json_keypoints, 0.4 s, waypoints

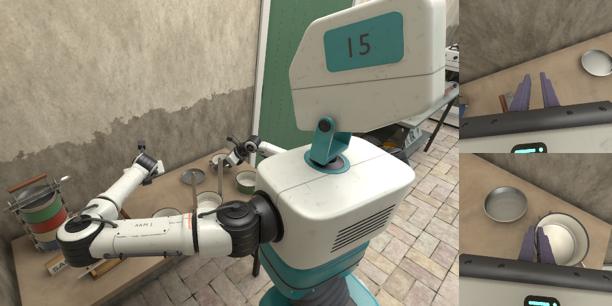R 670 7 41, 54 41 -73, 60 -80 0, 7. L 595 360 154, 69 0 -73, 0 -100 0, 22. Base. Camera -259 423 831, 73 -38 -57, -45 -89 2
{"right": {"points": [605.3, -42.8, 128.7, 662.4, 17.4, 41.0, 678.5, -4.1, 40.9]}, "left": {"points": [512.9, 360.0, 241.1, 595.2, 339.5, 153.7, 595.2, 381.1, 153.8]}, "base": [0.0, 0.0, 0.000]}

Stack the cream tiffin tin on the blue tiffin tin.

{"right": {"points": [591.7, -28.6, 208.2, 647.0, 32.2, 120.1, 660.2, 16.8, 120.2]}, "left": {"points": [512.9, 360.3, 241.3, 595.0, 339.6, 153.8, 595.0, 381.3, 153.9]}, "base": [-0.2, 0.0, 0.000]}
